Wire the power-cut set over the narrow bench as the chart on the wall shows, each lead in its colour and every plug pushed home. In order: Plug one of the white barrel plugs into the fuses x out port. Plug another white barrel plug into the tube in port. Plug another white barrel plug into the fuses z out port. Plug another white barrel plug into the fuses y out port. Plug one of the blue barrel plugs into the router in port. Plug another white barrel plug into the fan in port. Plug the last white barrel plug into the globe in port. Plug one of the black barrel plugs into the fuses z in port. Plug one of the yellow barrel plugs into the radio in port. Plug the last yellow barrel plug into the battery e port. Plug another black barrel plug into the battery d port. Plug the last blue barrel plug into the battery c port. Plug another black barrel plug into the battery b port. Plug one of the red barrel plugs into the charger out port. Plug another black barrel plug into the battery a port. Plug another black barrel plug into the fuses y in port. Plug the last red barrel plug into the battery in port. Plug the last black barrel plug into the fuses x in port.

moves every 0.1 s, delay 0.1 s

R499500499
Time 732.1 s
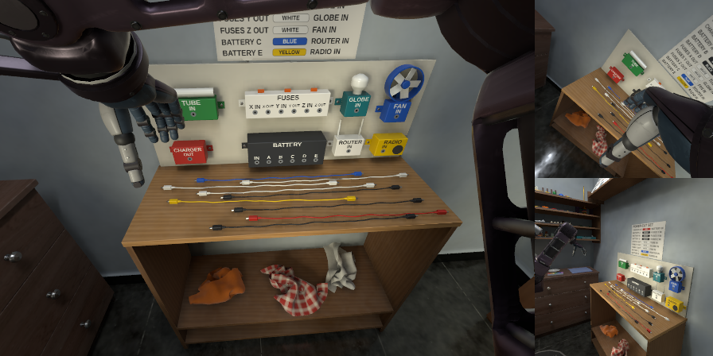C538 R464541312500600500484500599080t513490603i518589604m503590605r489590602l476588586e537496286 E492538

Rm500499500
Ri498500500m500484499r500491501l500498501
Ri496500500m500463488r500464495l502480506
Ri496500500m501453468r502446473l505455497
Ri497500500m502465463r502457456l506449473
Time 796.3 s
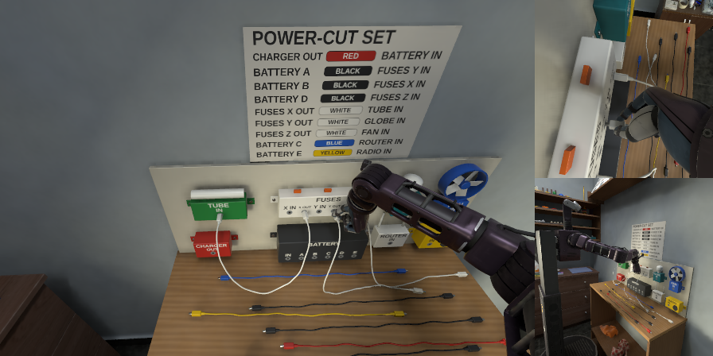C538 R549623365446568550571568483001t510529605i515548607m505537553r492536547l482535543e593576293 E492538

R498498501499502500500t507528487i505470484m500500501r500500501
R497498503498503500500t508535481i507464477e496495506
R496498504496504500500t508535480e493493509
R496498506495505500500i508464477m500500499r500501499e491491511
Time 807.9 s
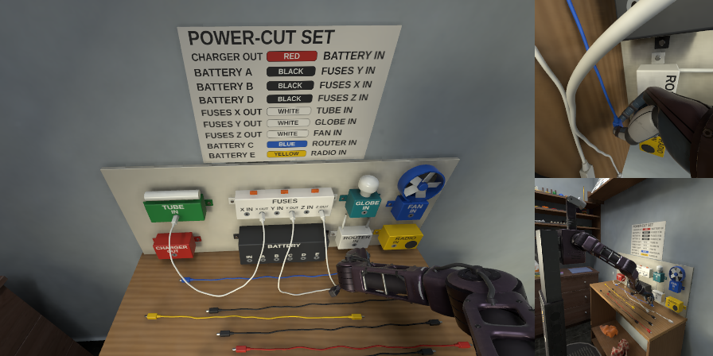C538 R575668356569572509479507598001t512529604i514548605m505537558r492534552l483533547e586589293 E492538

R498483496488479487500r500500498l500500498
R498485494488480487500
R497486493488479487500m500500498r500500498l500500498
R497487492488479487500
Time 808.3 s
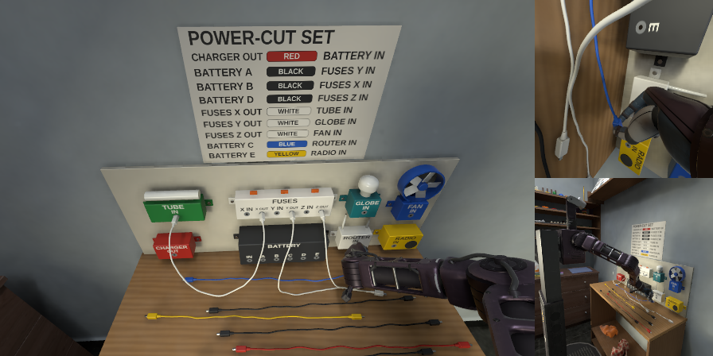C538 R575662355577560520456528585001t513528604i514548606m505537556r492534550l482533545e590583293 E492538

R497488491489479487500e508484500
R497489489489479488500m500500498r500501498l500501499e507483501
R496491488488480488500e506486500
R496493487488480487500e506487499
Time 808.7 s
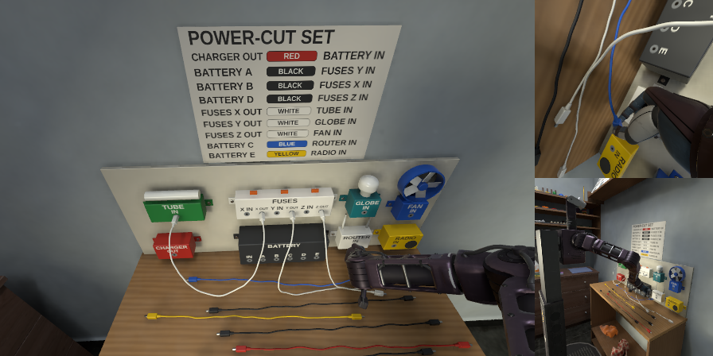C538 R574657351579551535440549563001t513528604i514548606m505537554r492534548l482533544e593577293 E492538

R496495486488479487500
R495497485488479487500m500501499r499501499l500501499
R494499485488479487500
R494502491489480488500e501497500
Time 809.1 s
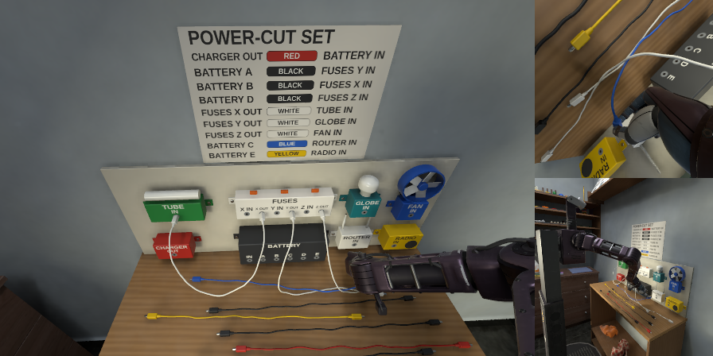C538 R573656347576544548437567539002t513528604i514548606m506538553r492535547l482534543e594573293 E492538

R495506500489479488500e497500503
R496510508488479487500e493502506
R497511513488479487500e489505509
R498512517490483489500e487505510
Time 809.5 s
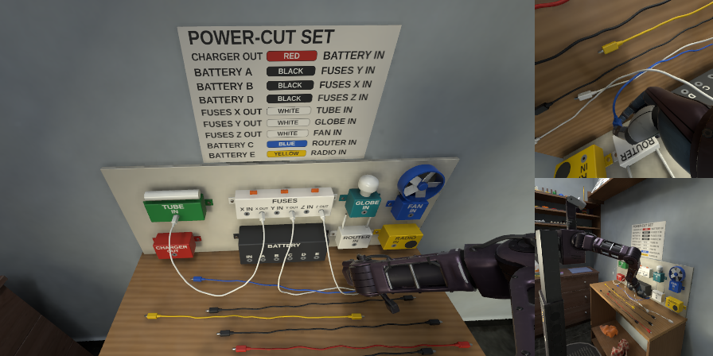C538 R571659349565539565444583506002t513528604i514548606m506538553r491535547l482535543e591574295 E492538

R498512519494488493500e486506510
R498509516497494496500e488507507
R499505508
hold
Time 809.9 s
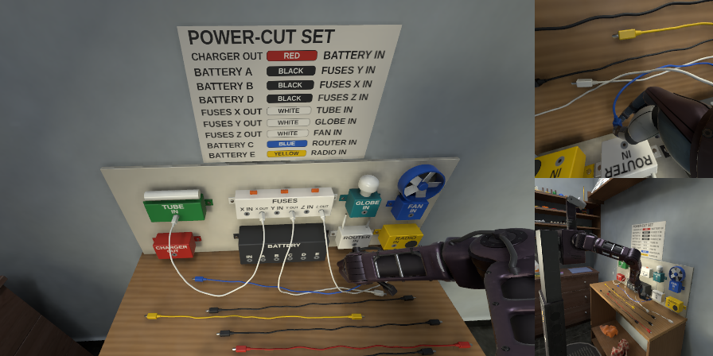C538 R570663355561539569450587495002t513528604i514548606m506538553r491535547l482535543e587576298 E492538

R499499499
hold
hold
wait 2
R499499509500498500500
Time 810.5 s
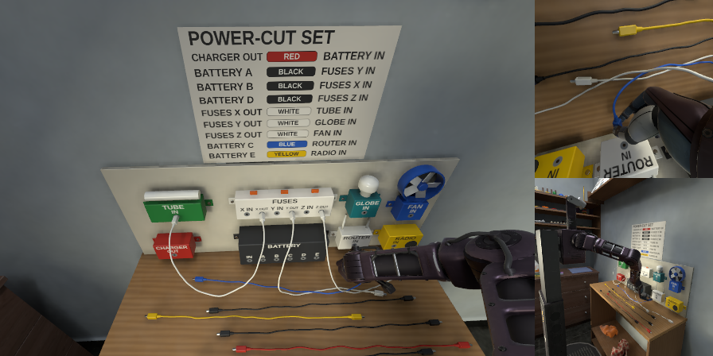C538 R570663355561539569450587495002t513529604i514548606m506538553r491535547l482535543e587576298 E492538

R498499518
R498499521500498500500
R498499518
R499499513500499500500
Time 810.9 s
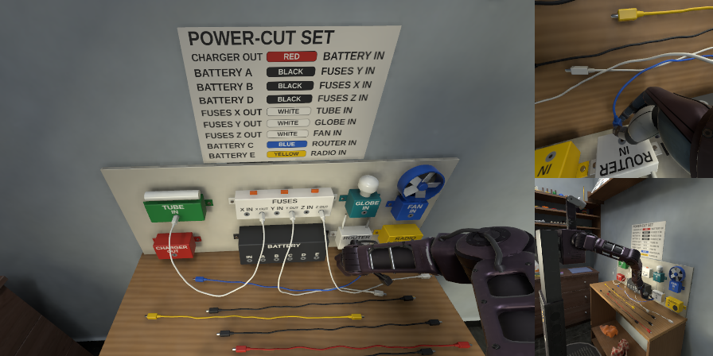C538 R570663362559539571450587494002t513529604i514548606m506538553r491535547l482535543e583577300 E492538

R498499509
R499499506
R499499506
hold
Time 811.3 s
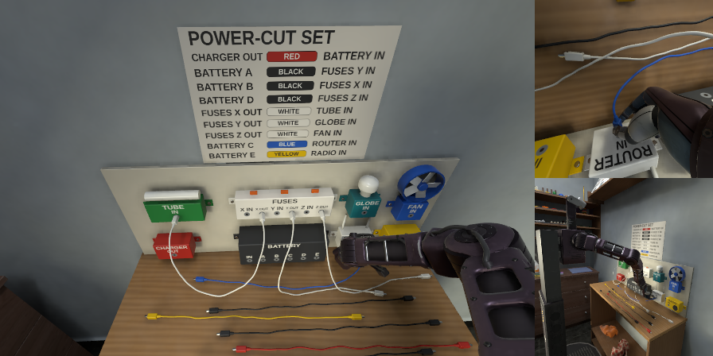C538 R569663366559539571450587494002t513529604i514548606m506538553r491535547l482535543e581577302 E492538

R499499502
hold
hold
hold
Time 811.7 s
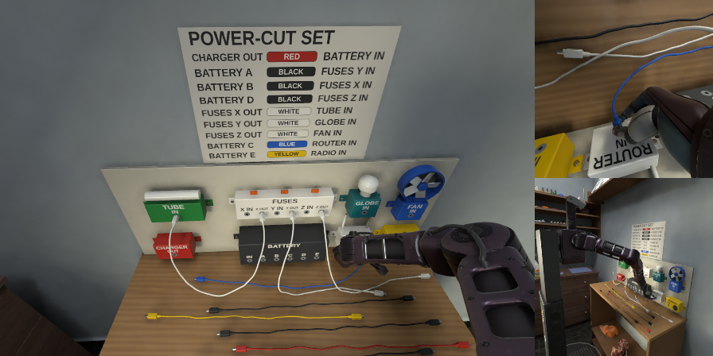C538 R569663366559539571450587494002t514529604i514548606m506538553r491535547l482535543e580577302 E492538

Rt501519493i503480491m500500501r500500501l500500501
R500499502500499500500t503530485i506470482
R500498503498498500500t503532483i506468480r500501500
R501498505496497500500t504532483
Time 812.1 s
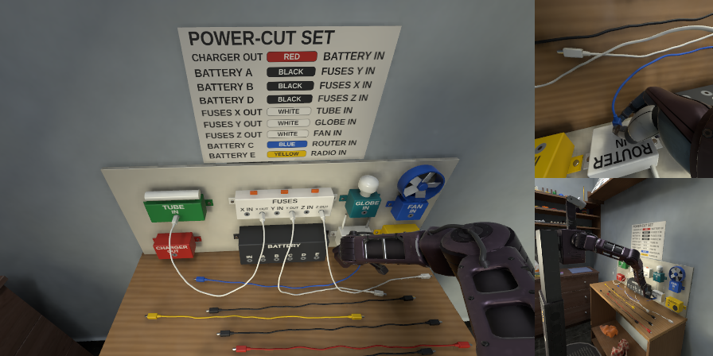C538 R569663367558540571450586491000t514530604i514548605m506538553r491536547l482535543e580577302 E492538

R500498506495497500500i507468480m500500499l500500499e498499502
R500498507496498500500e498501501
R500497508497498499500e498501501
R501497509e496501503
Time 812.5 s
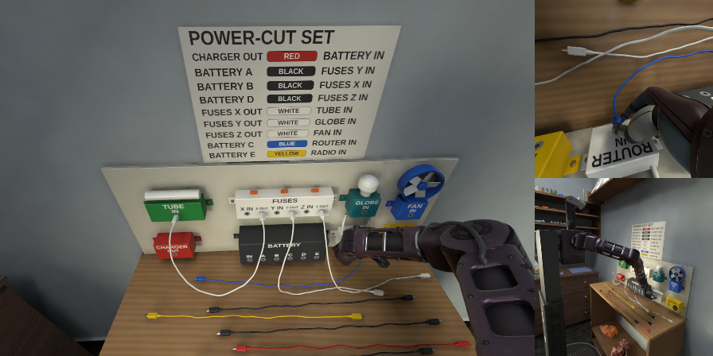C538 R569663368556544570451586485000t515530604i513548605m506538553r491536547l481535543e580576303 E492538

R501497510
R501497509501500500500
Rt501530484
R501497508
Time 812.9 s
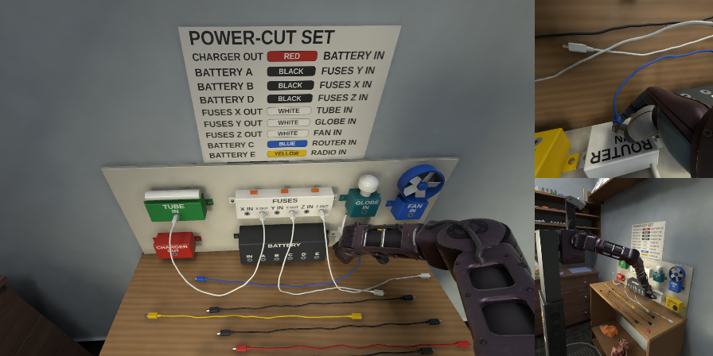C538 R569662370556545570451586484000t516531603i513549606m506538553r491536547l481535543e579577304 E492538

hold
hold
R500499503504501500500t498525488i506469483
R499500500506503500500t498522490i506472485
R499501497507503500500t497519492i505474487
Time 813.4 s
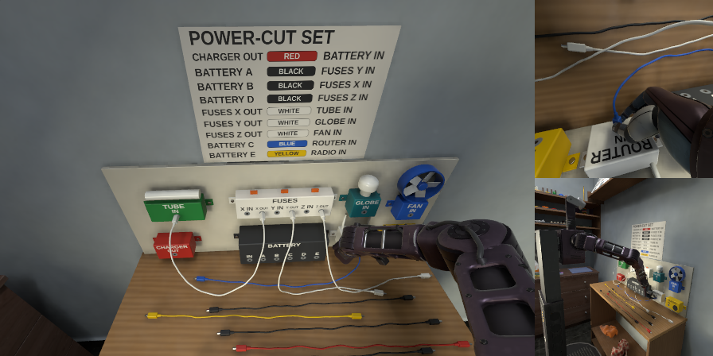C538 R569662369557542571451586488000t515531604i513549606m506538553r491536547l481535543e580577303 E492538

R499501496505503500500t497519492i504476488
R499500496503502500500t498518492i504477489
Rt499518493i504478490
Ri503479490
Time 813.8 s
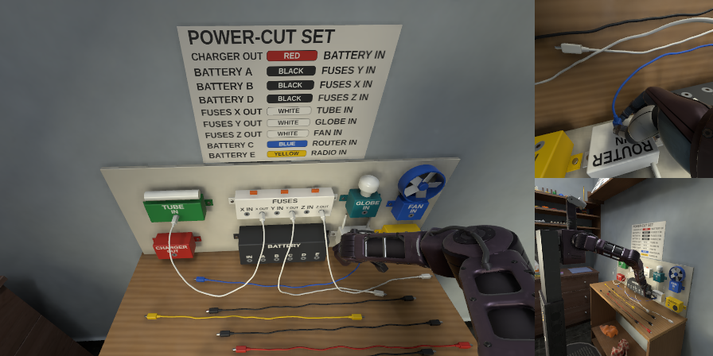C538 R569663367559539571450586494001t512529604i514548606m506538553r491536547l481535543e581578301 E492538

Rt500517493
hold
R499500498t500509497i501490496
Rt500500501i499500500
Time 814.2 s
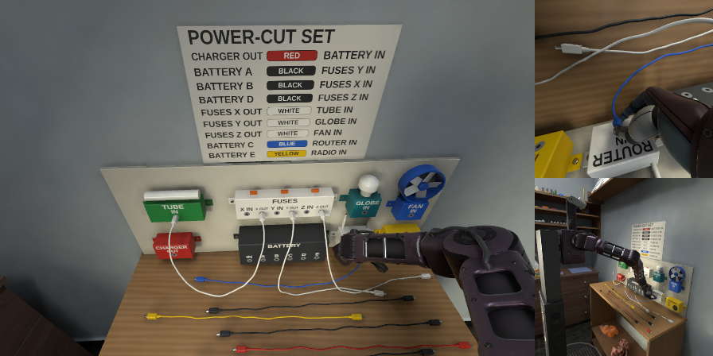C538 R569663367559539571450586494002t512528604i514548606m506538553r491536547l481535543e581578301 E492538

Rt500498500i499502500
Rt500497500i500504500
R496496493500500501500t501494499i500508499m500500502r500500501l500500501
R491491483501502502500t501494500m500497504r500498505l501499504
